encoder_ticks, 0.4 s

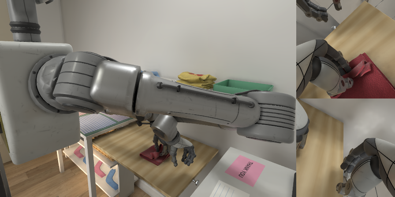R joints 61 61 -83 124 -149 81 -75, 503 -229 816, 1 0 -100, 95 -32 0, 32, tips 15 27 134, 25 75 136, 7 75 135, -12 76 131. L joints 48 20 -65 97 51 -68 -12, 557 -67 766, 10 21 -97, -5 98 21, 12, tips 17 -40 133, 25 -68 135, 6 -69 135, -12 -70 132. Torso joints 727. Base. Camera -69 -563 1299, 70 66 -29, 69 -72 2
2737,2744,1109,3462,352,2970,1199,32,15,27,134,25,75,136,7,75,135,-12,76,131,2598,2275,1304,3146,2626,1271,1908,12,17,-40,133,25,-68,135,6,-69,135,-12,-70,132,727,0,0,2048

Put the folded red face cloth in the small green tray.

2735,2769,1101,3473,345,2935,1175,32,15,27,134,25,75,136,7,75,136,-12,75,131,2600,2265,1301,3140,2618,1274,1912,32,14,-26,134,25,-74,136,7,-76,135,-12,-75,132,727,0,0,2048
